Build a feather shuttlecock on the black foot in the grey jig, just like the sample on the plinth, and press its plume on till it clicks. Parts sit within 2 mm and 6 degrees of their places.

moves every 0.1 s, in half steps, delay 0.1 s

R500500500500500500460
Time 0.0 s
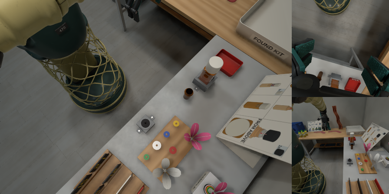C570 R489620385500600500567500574112e419547289

R500504492498500500460
R501510478499500498460
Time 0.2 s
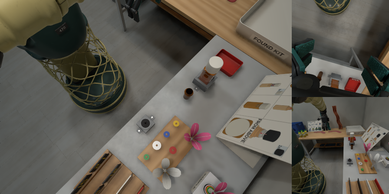C570 R489621385500600499567501574101e419547289

R504518456497500495460
R506530430494500492476
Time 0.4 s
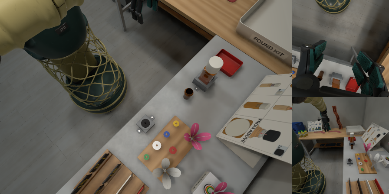C570 R490622380502600498567500574060e417548286

R506536413492500492500
R505540409492500492500
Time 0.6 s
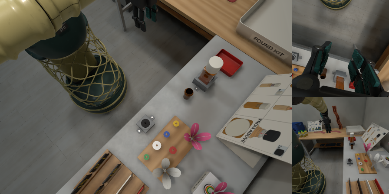C570 R490627370505600495567500574052e413550281

R508540405492500490500
R508540403492500490500
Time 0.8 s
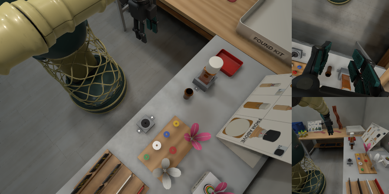C570 R491631360508599492567500574052e409552275

R508540405490502489500
R508542405490502491500
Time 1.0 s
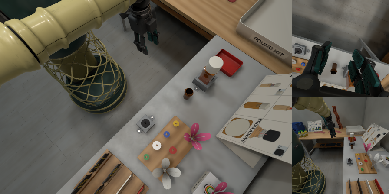C570 R492636349512599489567500574052e404554270

R508540405492500492500
R508540405492500490500
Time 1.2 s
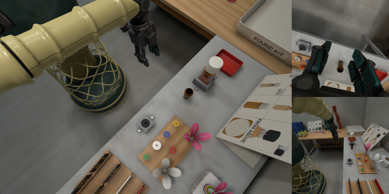C570 R493641338515598486568500574052e400556266

R506540403490500489500
R508540405490500489500
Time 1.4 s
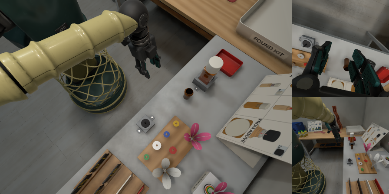C570 R493645327519597483568500574052e395558262

R508540405490500489500
R508542405490502489500
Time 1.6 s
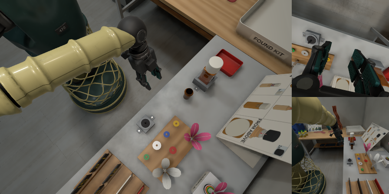C570 R494650317522595480567500574052e390561258

R506542403490502489500e461530466
R508540405490500489500e462532469
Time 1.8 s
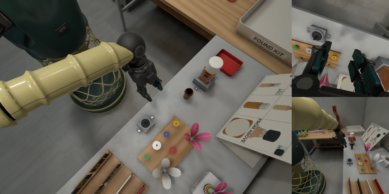C570 R495655306526594476568500573052e386564254

R508540403490500489500e464530471
R510540406492500490500e465530473
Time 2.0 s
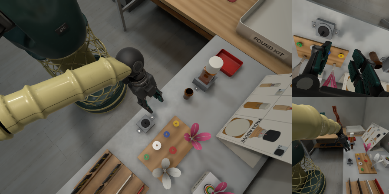C570 R495659295529592473568500573052e382568251

R508540403492500490500e467530476
R508540403490502489500e470530479
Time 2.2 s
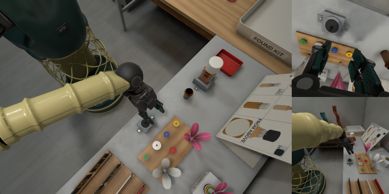C570 R496664285532590471568500573052e378571248

R507538407490502489500e470532479
R508538414492500492500e475532482
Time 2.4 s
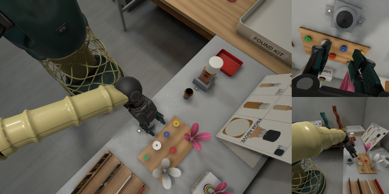C570 R497668274535588467568500573052e375575246

R506530430492500492500e479528485
R506520450e486518490
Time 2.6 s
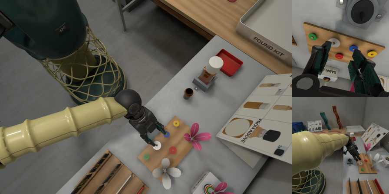C570 R497672266537586465568500573052e373578244

R504508474497500495500
hold
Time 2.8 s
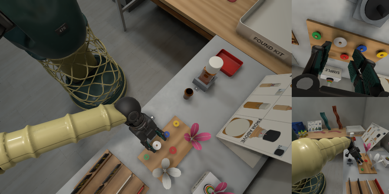C570 R498673262539585464568500573052e372579244

hold
hold
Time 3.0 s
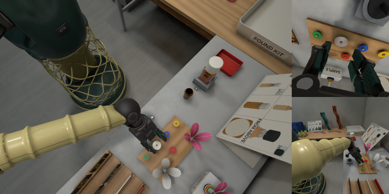C570 R498673262539585464568500573052e371579244

R502502499
R506512491
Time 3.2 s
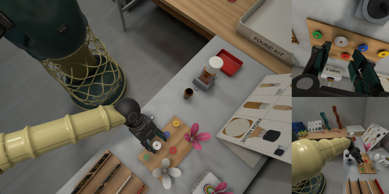C570 R498673262539585464568500573052e372579244

R510522486
R512528484
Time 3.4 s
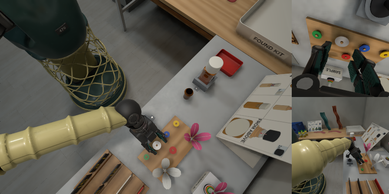C570 R499676260539585464568500573052e372581243

R513528487
R511524490
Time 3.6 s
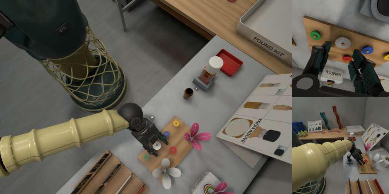C570 R500679259539585464568500573052e374582244

R505520495
R503510497
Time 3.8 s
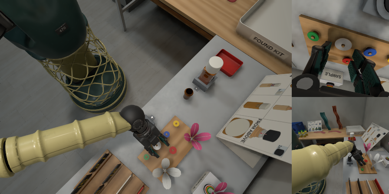C570 R501681258539585464568500573052e375583244

hold
hold
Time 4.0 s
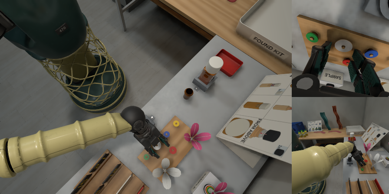C570 R501682258539585464568500573052e375584244

R500500502
R500500502500500500483
hold
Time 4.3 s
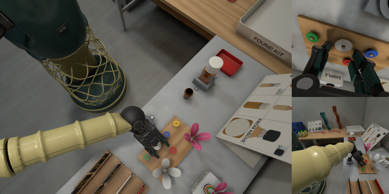C570 R501682258539585464568500573052e375584244

hold
hold
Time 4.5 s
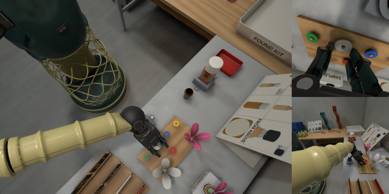C570 R501682258539585464568500573038e375584244

hold
R500500500500500500496
R500498500
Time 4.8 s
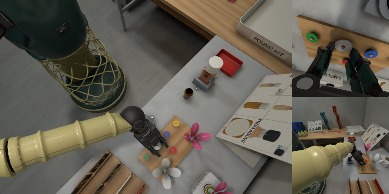C570 R501682258539585464568500573038e375584244

R500488500
R499474504
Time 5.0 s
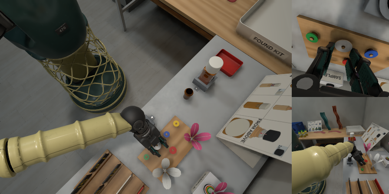C570 R501682258539585464568500573038e375583244

R492462519e488484499
R482456535
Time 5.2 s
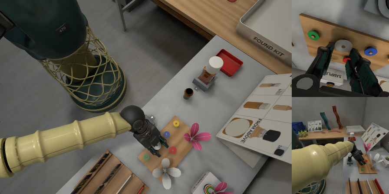C570 R501678258539585464568500573038e374581244

R470458557
R462466575500500502500
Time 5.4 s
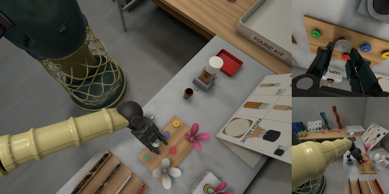C570 R498673263539585464568499573038e372578244

R459482579e499478506
R462494573e501492502
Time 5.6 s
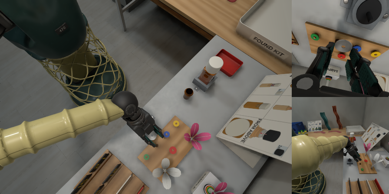C570 R494670272539585464568500573038e372575245

R473502555
R484506535
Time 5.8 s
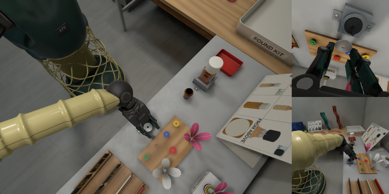C570 R490670279539585464568500573038e372575245

R492504517
hold
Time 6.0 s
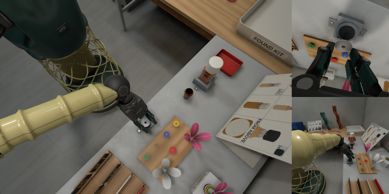C570 R489670282539585464568500573038e372575245

hold
hold
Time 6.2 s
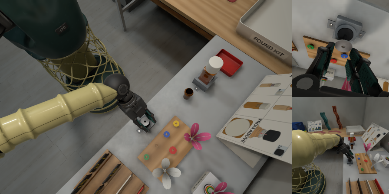C570 R488670282539585464568500573038e372575245

R500506502
R500514502
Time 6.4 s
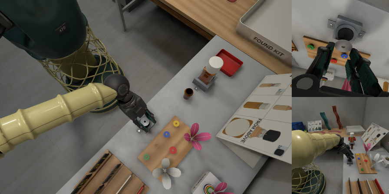C570 R489670282539585464568500573038e373575245

R500518500
R502518500
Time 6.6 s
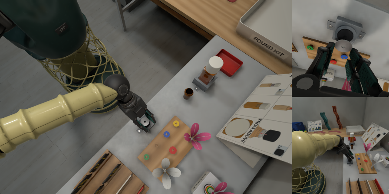C570 R488672282539585464568500573038e373576245

R502522500
R500526502
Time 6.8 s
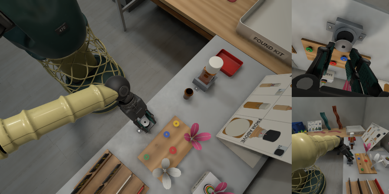C570 R489675282539585464568500573038e374577245

R500522502
R500516500
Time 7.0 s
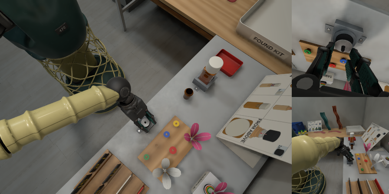C570 R489678283538585464568500573038e375578245

hold
hold
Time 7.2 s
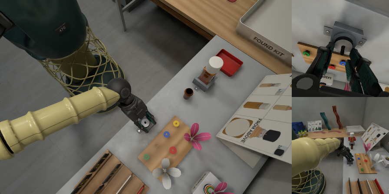C570 R489679282539585464568500573038e375579245

hold
R500500500500500500510
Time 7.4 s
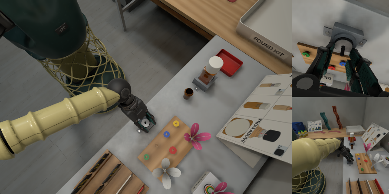C570 R489679282539585464568500573038e375579245

R500500500500500500509
hold
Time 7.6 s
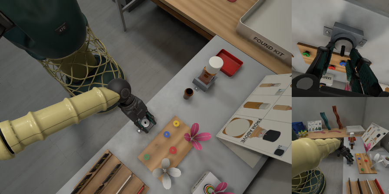C570 R489679282539585464568500573048e375579245

hold
R502498500
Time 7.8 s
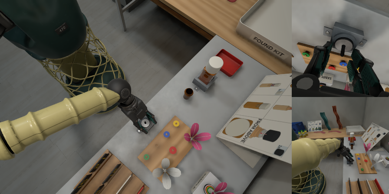C570 R489679282539585464568500573047e375579245

R508488494e498502500
R518478484
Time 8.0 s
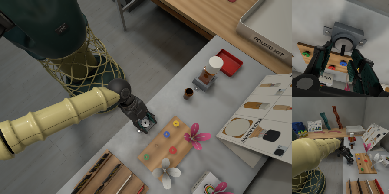C570 R489678282539585464568500573047e375579245

R540480460
R563486441e519502507
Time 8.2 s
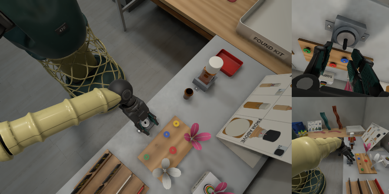C570 R493676278539585464568500573047e375578245

R577494428e525512506
R579502424e533518508
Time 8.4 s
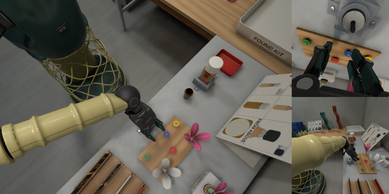C570 R502675270538585464568500573047e378579246

R574504429e537516511
R568506436e535520510
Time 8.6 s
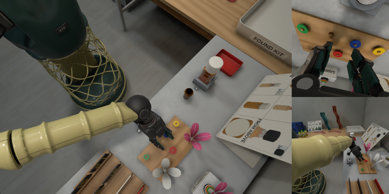C570 R510676261538585464568500573047e383581247

R553516451
R534526467
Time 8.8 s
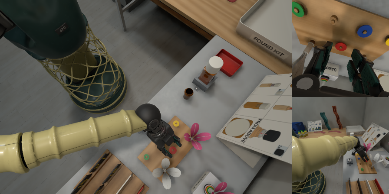C570 R516677255538585464568500573047e386584248

R521524482
R508520494
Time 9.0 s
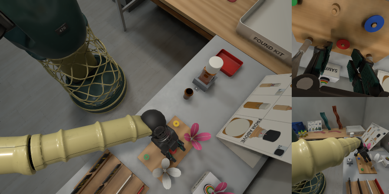C570 R518680253538585464568500573047e388586248

R502512499
hold
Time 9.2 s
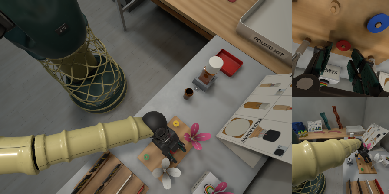C570 R519682253538585464568500573047e389587248

hold
hold
R500498502
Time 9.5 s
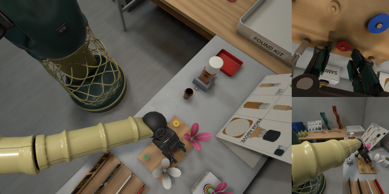C570 R519682253539585464568500573047e389587248

hold
R500498502
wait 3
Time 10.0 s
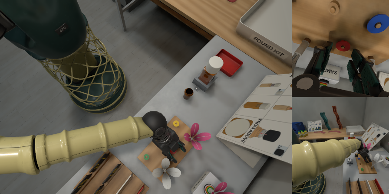C570 R519682253539585464568500573047e389586248

R500500502500500500482
hold
hold
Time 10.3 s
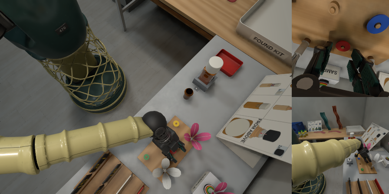C570 R519682253539585464568500573035e389586248

hold
hold
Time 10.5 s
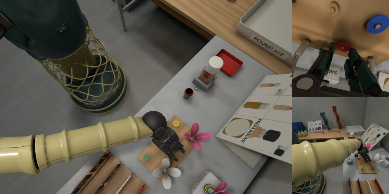C570 R519682253539585464568500573032e389586248

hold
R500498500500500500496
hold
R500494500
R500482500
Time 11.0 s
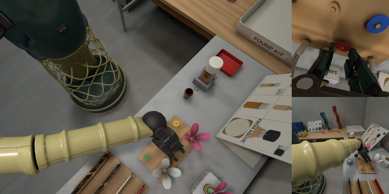C570 R519681253539585464568500573032e388586248

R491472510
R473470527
